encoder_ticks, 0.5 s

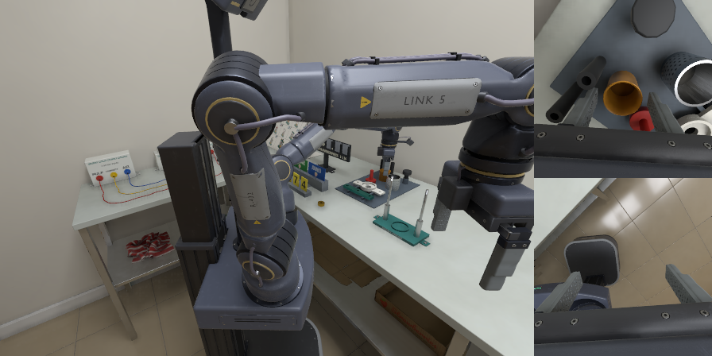R joints 18 -2 17 92 -19 89 0, 365 -315 314, 0 0 -100, 0 -100 0, 110. L joints 26 56 -9 38 -10 76 -44, 581 523 59, 0 -1 -100, -27 -96 1, 65. Torso joints 523. Base. Camera 110 -622 588, -8 90 -43, 100 6 -6
2250,2029,2243,3098,1826,3062,2045,110,2341,2686,1950,2484,1932,2913,1544,65,523,0,0,2048

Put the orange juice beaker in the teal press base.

2250,2028,2243,3099,1826,3062,2045,110,2346,2699,1950,2492,1933,2891,1544,45,523,0,0,2048
